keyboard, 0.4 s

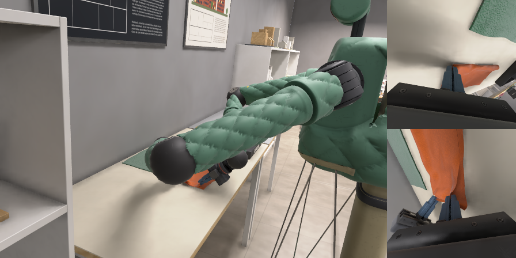R 87 591 1209, -64 71 29, 64 71 -29, 2. L -16 596 1228, 35 85 39, 30 -50 81, 2. Base. Camera 618, 2 28 96, 100 -8 0

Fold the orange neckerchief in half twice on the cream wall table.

R> d4 r12 s8 x2 L> x2
